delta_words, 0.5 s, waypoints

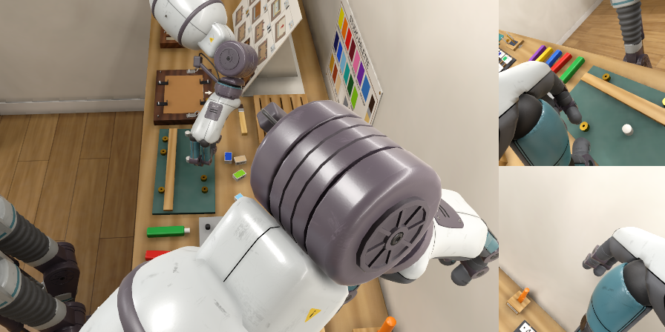R 163 448 233, 0 100 0, 94 0 34, 119, tips 21 -14 152, 30 130 154, 6 130 155. L -69 929 813, -1 100 0, 38 0 93, 11, tips 24 -36 134, 26 -80 135, 9 -55 93. Base. Camera 988, 3 76 64, 100 -4 0

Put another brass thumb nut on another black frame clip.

R right 1 tipaway 0 L right 2 down 26 near 46 tipnear 1 cw 5 open 1t500500500i500501500m500500499 B500500500
